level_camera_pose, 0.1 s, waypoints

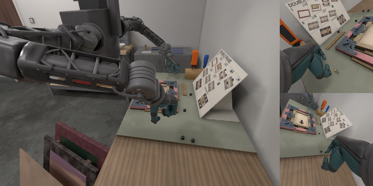R 61 349 395, 0 100 0, 73 0 69, 10, tips 17 29 106, 17 65 108, 6 43 74, -10 40 66. L 241 496 1105, -14 98 -17, -78 0 62, 10, tips 18 -30 107, 17 -65 108, 6 -44 74, -10 -40 66. Base. Camera 1392, -2 52 86, 100 5 0
R515587349500600500573500569010t500500500i500500500m500500500r500500500 L560624526486598483422500562010t500500500i500500500m500500500r500500500 B500500500

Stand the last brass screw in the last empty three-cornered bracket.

R515587349500600501573500569009t500501501 L559625526478596484439500580010m500500499 B500501500
